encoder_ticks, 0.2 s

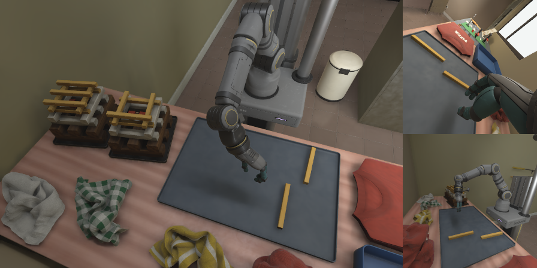R joints 19 29 17 87 32 60 -92, 526 57 124, 0 0 -100, 30 95 0, 26, tips 12 20 104, 17 58 106, 4 59 106. Torso joints 536. Base. Camera 904 56 790, -56 -23 -80, -34 94 -3
2265,2376,2242,3040,2416,2732,998,26,12,20,104,17,58,106,4,59,106,536,0,0,2048

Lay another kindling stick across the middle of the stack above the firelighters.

2180,2458,2271,2978,2378,2718,997,27,12,20,104,17,58,106,4,59,106,536,0,0,2048
